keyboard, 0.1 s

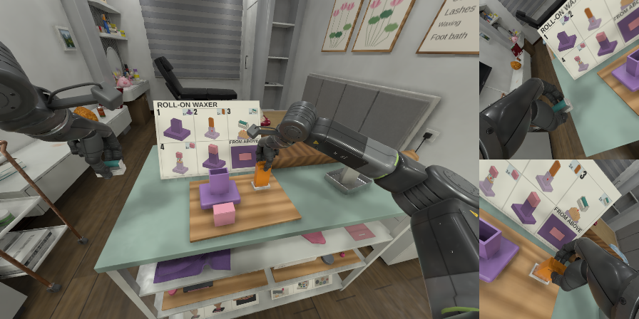R 101 318 453, 0 100 0, -25 0 97, 20, tips 15 30 123, 24 64 125, 6 65 124, -10 40 65, -21 39 59. L -273 224 282, 0 100 0, 25 0 -97, 18, tips 15 -30 124, 24 -63 125, 5 -63 125, -10 -43 56, -22 -42 51. Camera 428, 3 55 83, 100 -5 0

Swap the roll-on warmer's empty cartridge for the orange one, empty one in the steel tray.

R> x16 thumb 1 5 -3 index -1 -3 -1 middle 0 -3 -1 ring 0 0 -1 L> x15
